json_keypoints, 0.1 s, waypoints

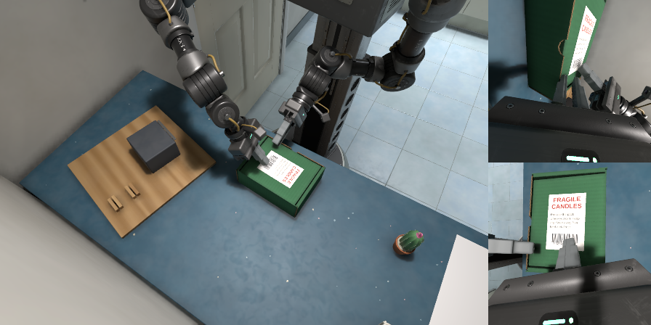R 462 112 92, -17 52 -83, 95 32 1, 0. L 384 99 92, 89 7 -44, 44 4 90, 11. Base. Camera 815 395 857, -35 -36 -86, -67 74 -4
{"right": {"points": [483.3, 49.1, 192.1, 452.9, 108.8, 92.1, 471.9, 115.2, 92.2]}, "left": {"points": [276.5, 90.8, 145.6, 390.7, 99.4, 106.2, 376.8, 98.1, 78.3]}, "base": [0.0, 0.0, 0.000]}

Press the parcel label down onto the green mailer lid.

{"right": {"points": [483.8, 49.6, 191.3, 452.5, 107.0, 90.0, 473.4, 114.1, 90.0]}, "left": {"points": [278.0, 92.6, 143.2, 391.8, 101.4, 103.0, 377.2, 100.5, 74.3]}, "base": [0.1, 0.0, 0.000]}
